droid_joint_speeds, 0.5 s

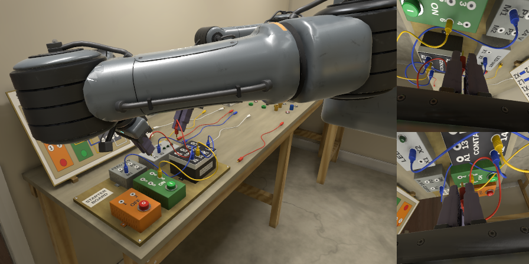R joints 83 24 -90 92 -57 6 67, 499 42 992, -1 53 -84, -100 0 1, 10. L joints 80 49 -88 95 -63 14 47, 512 169 968, 0 -50 -86, 100 0 0, 11. Torso joints 612. Base. Camera -19 642 1353, 54 -72 -43, -80 -60 0

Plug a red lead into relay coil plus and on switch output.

[-0.13, -0.03, -0.06, -0.08, 0.10, -0.07, -0.11, 1.00, -0.15, -0.06, -0.05, -0.13, 0.13, -0.06, -0.12, 1.00, 0.000, 0.000, 0.000, 0.000]
